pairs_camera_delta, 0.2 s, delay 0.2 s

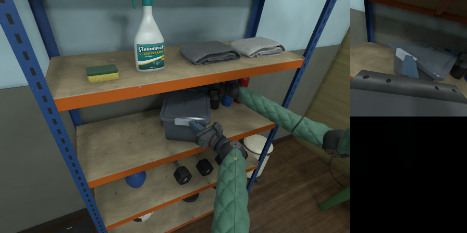R 124 -157 1053, -98 -6 16, 4 82 57, 0. L 74 31 789, -63 -47 62, 78 -35 52, 0. Camera 638, 3 -81 -58

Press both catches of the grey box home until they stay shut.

R: position x=+1 y=-2 z=+2 rotation rx=+0.2 ry=+0.3 rz=+0.2 grip=+1 | L: position x=-1 y=+2 z=-3 rotation rx=-0.2 ry=+0.3 rz=+0.2 grip=+1
